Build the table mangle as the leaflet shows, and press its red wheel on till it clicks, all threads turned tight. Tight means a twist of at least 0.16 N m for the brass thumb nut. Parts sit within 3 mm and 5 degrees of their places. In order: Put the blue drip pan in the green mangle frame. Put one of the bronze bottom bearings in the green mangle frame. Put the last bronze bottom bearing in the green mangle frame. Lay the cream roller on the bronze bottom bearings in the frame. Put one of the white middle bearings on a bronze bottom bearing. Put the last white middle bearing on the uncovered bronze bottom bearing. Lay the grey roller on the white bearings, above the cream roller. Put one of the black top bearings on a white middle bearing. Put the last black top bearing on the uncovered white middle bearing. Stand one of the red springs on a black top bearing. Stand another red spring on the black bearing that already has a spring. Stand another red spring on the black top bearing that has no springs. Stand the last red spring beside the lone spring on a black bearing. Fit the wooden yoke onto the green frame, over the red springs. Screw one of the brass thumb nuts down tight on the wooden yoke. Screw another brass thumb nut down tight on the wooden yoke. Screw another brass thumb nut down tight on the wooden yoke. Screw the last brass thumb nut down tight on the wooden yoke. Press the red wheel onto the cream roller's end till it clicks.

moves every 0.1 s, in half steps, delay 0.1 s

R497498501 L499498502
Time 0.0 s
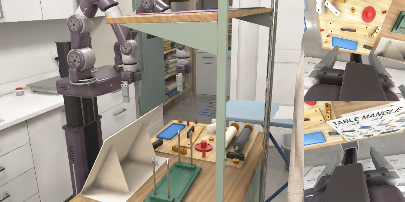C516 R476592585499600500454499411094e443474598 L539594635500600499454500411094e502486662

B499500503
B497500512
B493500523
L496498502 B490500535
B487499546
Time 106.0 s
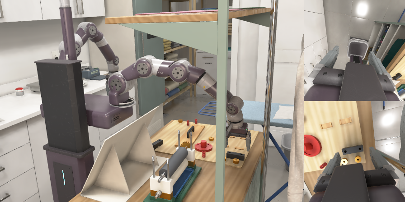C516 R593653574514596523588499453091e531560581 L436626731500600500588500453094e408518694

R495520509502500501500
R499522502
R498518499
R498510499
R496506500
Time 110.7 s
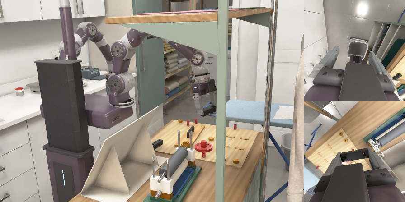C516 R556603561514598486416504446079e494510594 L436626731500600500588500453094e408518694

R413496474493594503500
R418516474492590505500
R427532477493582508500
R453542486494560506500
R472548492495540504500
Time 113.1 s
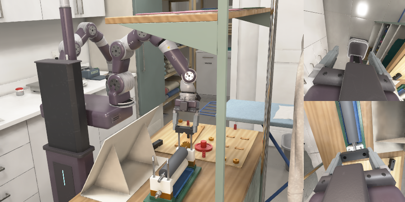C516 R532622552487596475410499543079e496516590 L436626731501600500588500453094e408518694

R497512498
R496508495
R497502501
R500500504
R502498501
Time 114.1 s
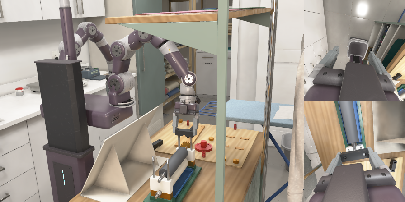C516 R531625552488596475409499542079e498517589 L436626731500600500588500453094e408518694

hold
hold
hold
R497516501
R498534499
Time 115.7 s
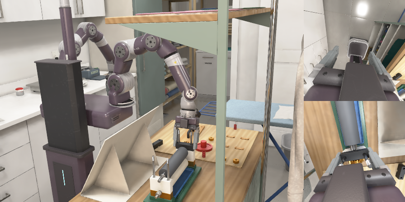C516 R532640552487596475409499542079e505527585 L436626731501600500588500453094e408518694

hold
hold
R498498499
R499488502
R502468508
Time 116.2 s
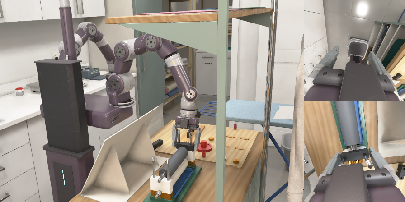C516 R532640553487596475409499543090e505527585 L436626731500600500588500453094e408518694

R506454517499500497500
R507450527500502496500
R508458549502510492500
R509472578504522489500
R504488605505540487500
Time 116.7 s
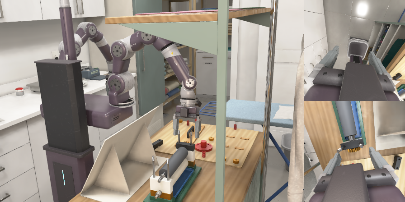C516 R534630561490597476412503547090e500520591 L436626731500600500588500453094e408518694

R493506624510564487500
R476520633516582493500
R463530632522592499500
R447540624525592505500
R431544615527592514500
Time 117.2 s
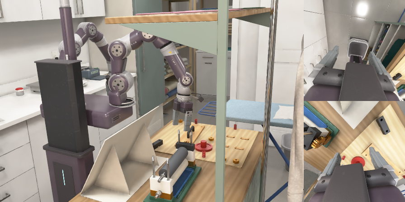C516 R529634594486599494461500592090e499518602 L436626731500600500588500453094e408518693

R415546598524592522500
R402550579517590526500
R400550554506582529500
R412546526497570533500
R434544509494552529500
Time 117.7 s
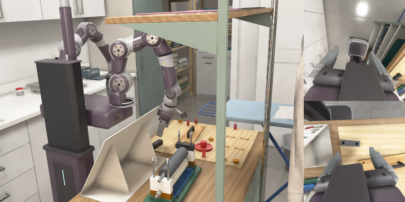C516 R505647616473594522541490591090e503525605 L436626731501600500588500453094e408518693

R462542501496530519500
R484536500497514510500
R494526499
R497518498
R496512500
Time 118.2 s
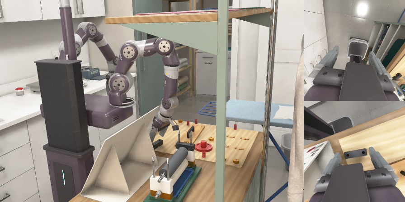C516 R499657616466591525559500581090e516534602 L437626731501600500588500453094e408518694

R498506499
hold
R498500499
hold
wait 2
R500516500
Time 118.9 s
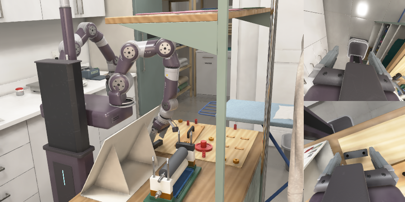C516 R499658616466591525559500581090e516536602 L436626731501600500588500453094e408518694

R500532500e521532501
R500532500e523532497
R500520500e515522498
R498510499e509510501
R497504498e506504501
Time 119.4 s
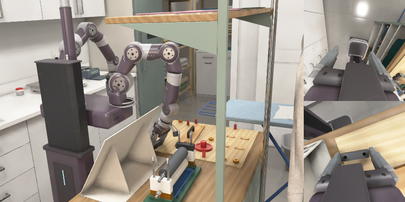C516 R499664616466590525559500581090e521542602 L437626731500600500588500453094e408518694

R498500499e502502501
Re502500501
hold
R497498501500500500460
R497498501500500500460
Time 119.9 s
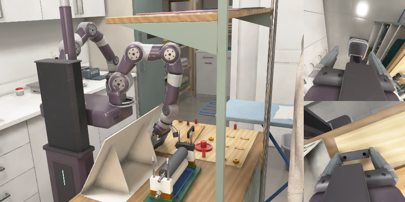C516 R499665616466591525559500581090e522543602 L436626731500600500588500453094e408518694

R497498498500500500460
R497498498501500498490
R498498499501500498490
R498498499500500500490
hold
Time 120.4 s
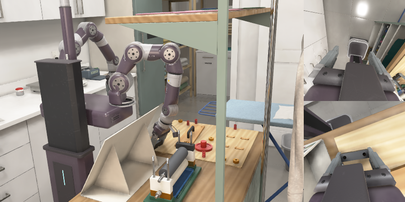C516 R499665616466591525559499581079e521543601 L436626731500600500588500453094e408518694

hold
hold
hold
R500478500499498497500
R508458498501492494500
R529446494507474485500
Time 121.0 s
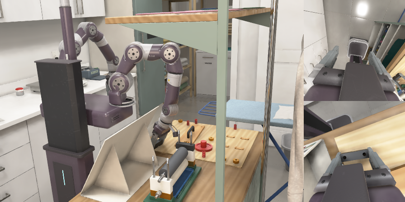C516 R499663616466591525558500581079e521541602 L437626731500600500588500453094e408518694

R554438488511454474500
R573428479513436466500
R585420467514424464500
R583416452511422467500
R572416438506426471500
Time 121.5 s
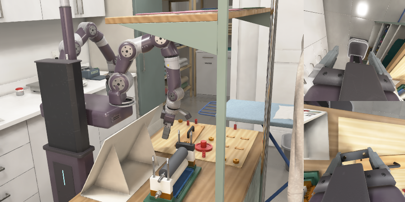C516 R515646612479595522514481597079e511523602 L436626731500600500588500453094e408518694

R559416421500430477500
R543420409494438483500
R527426397490446489500
R513430389485450493500
R498438382483456497500
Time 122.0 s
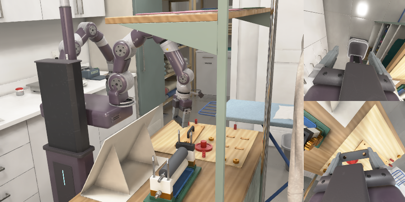C516 R530625591487598512452484586079e499511596 L436626731500600500588500453094e408518694

R487446378482460499500
R478452373480464502500
R472458371479468504500
R467464373479470504500
R462468372479472504500
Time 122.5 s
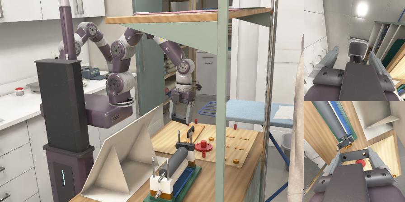C516 R527611558487599493425495565079e491507590 L436626731501600500588500453094e408518694

R460474373479476504500
R458478372479478504500
R455482373478482505500
R453486372480484507500
R451494375481488508500
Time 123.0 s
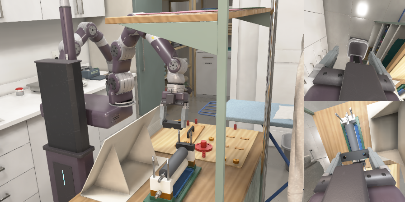C516 R517605525488596474412502548079e487508581 L436626731501600500588500453094e408518694

R452502382484492507500
R457510397487496506500
R467518419491500507500
R477530449
R488540474498500503500
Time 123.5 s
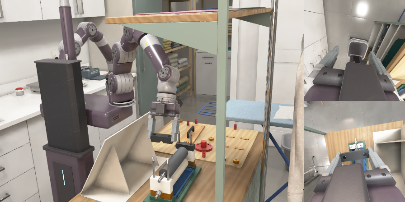C516 R506607496484591463409501542079e486515567 L436626730501600500588500453094e408518694

R495536490499500502500
R496528500
R497514501
hold
hold
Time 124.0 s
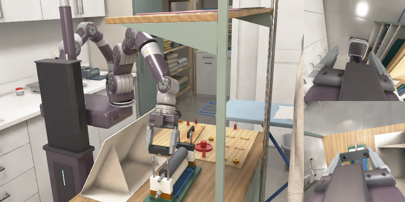C516 R504615493483591462409500542079e488520562 L436626731501600500588500453094e408518694

hold
hold
hold
R499498502
R501498503
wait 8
R495510504502500501500
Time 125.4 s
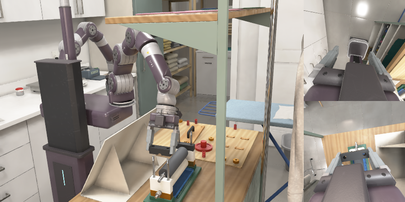C516 R505615493483591462409500542079e488520562 L436626731501600500588500453094e408518694

R493522508
R494526506502500501500
R496524502
R497520501
R497516501
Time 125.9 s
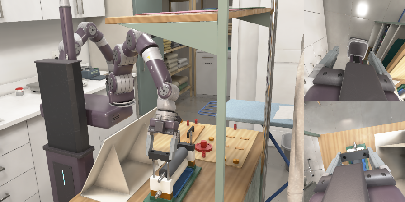C516 R504622494482591464409499542079e489523561 L436626730501600500588500453094e408518694

R497512498
R497508498
R499504502
R501504505
R502504504
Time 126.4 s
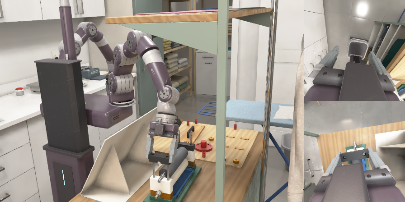C516 R504624494482591463409499542079e490524559 L436626731501600500588500453094e408518694

R503504499
R497498501
R491496504
R493500503
R497504501
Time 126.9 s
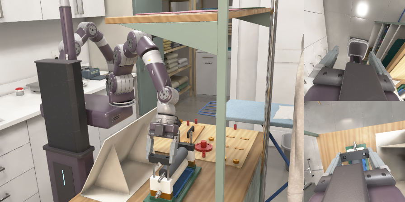C516 R504624494483591463409499542079e489524559 L436626731500600500588500453094e408518694

hold
hold
hold
R499516502
R499534502
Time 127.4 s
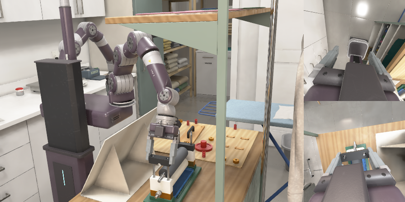C516 R504626494482591464409499542079e490525559 L436626731501600500588500453094e408518694

R499548502
R499550502
R497540501
R497528501
R497518501
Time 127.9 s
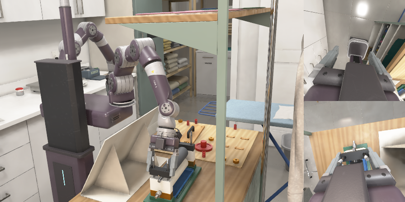C516 R504638494482592464409499542079e492532555 L436626730501600500588500453094e408518694

R497512501
R497506501
R497502501
R497500501
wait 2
R497500501500500500511
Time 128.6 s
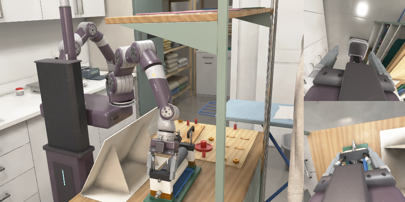C516 R504640494482591464409499542079e493534554 L436626731501600500588500453094e408518694

hold
hold
hold
R501488505
R504470512
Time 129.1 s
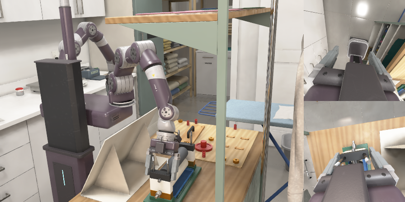C516 R504641494482592464409499542090e493535554 L436626730501600500588500453094e408518694

R508456521
R511450532500498500500
R520448552501494498500
R530446574503490499500
R538446593504486498500
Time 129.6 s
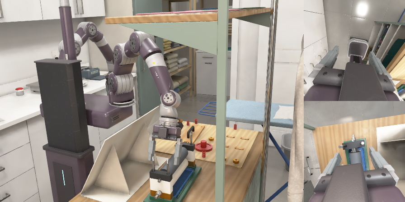C516 R508629503484592463408499539090e492525562 L436626730501600500588500453094e408518694

R543448607504484498500
R545456616504484498500
R547466617507484497500
R546474618507482497500
R545480620507480497500
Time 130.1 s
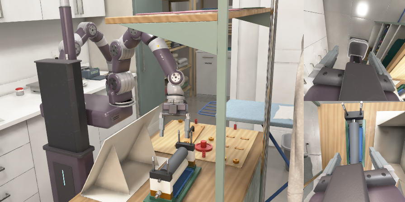C516 R520617532491593463403501525090e490513582 L436626731500600500588500453094e408518694

R542490621508478498500
R540496624509476501500
R538504628511474502460
R536508627510472503460
R533512625510472503460
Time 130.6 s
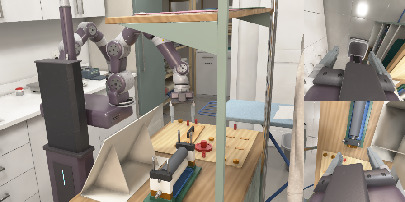C516 R531615565499594467400500503063e489508598 L436626731500600500588500453094e408518694

R529518627509470505482
R526522628508468507500
R525524629506468506500
R523526626506468506500
R520530626506468506500
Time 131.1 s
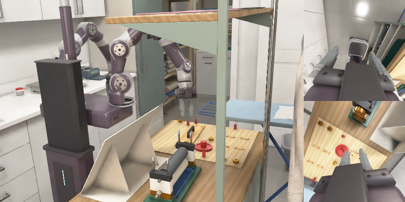C516 R540620598502596471403495475032e494510610 L436626731500600500588500453094e408518694

R517530627507468504500
R514532628505468503500
R513532627505468503500
R511534626506470501500
R509534625506472501500
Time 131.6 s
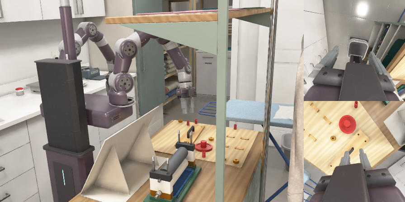C516 R544629632506596474415492448032e502517627 L436626731500600500588500453094e408518694

R509534625507472500500
R508536626508474498500
R505538624509476496500
R502542620509478496500
R503544616509480496500
